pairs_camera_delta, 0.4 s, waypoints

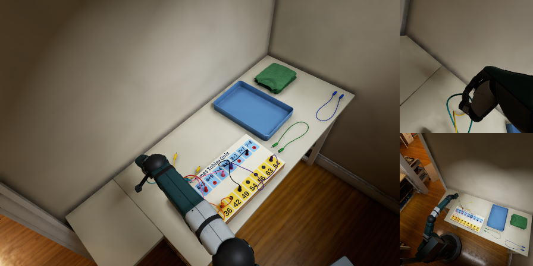R -204 161 1031, 8 57 82, -64 -60 48, 0, tips 18 39 105, 20 47 107, 6 45 63. Base. Camera 1098, -8 -61 -79

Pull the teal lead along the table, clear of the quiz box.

position x=+114 y=-77 z=-16 rotation rx=+0.7 ry=+6.3 rz=+8.0 grip=+1 thumb thumb_x=+3 thumb_y=+17 thumb_z=-10 index index_x=+4 index_y=-15 index_z=-13 middle middle_x=+0 middle_y=+0 middle_z=+0 | base forward=+0 left=+0 turn_left=+0.0
